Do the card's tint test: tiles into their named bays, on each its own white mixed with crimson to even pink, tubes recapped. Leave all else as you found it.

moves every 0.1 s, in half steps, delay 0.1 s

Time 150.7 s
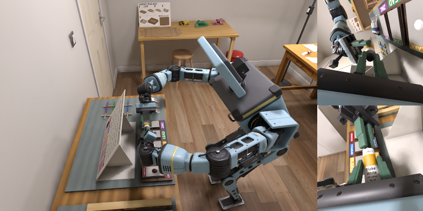C538 R480708462505562421400500494034e524684567 L481704455494520598438576480017e558681382

L500500500493524616500
L500500500495524616500
L500500500493524614500
L500500500493524614500e502516500
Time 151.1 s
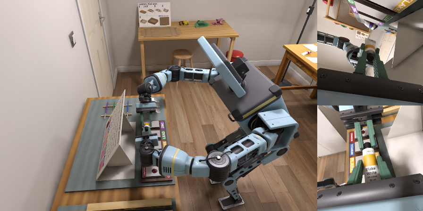C538 R480708462505562421400500494034e524684567 L481704455494520598400499494017e559687381

L502500500493524616500
L500500500493524616500
L500500500493526616500
L500500500493526616500
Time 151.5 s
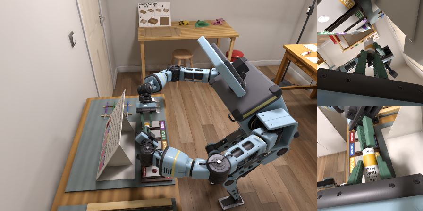C538 R480708462505562421400500494034e524684567 L481704455494520598437423512017e559692381

L502500500493524616500
L502500500493524616500
L500500500493526614500e501516506
L500500502493526614500
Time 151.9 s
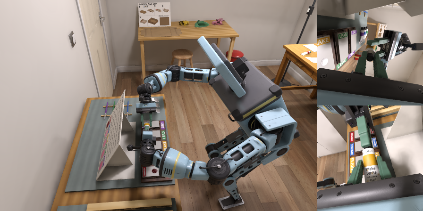C538 R480708462505562421400500494034e524684567 L481704455494520598521405521017e559697382

L500500500493524616500
R500498500500500500497 L500500500493524616500
R500500500500500500508 L500500500493526616500
L500500500493526616496
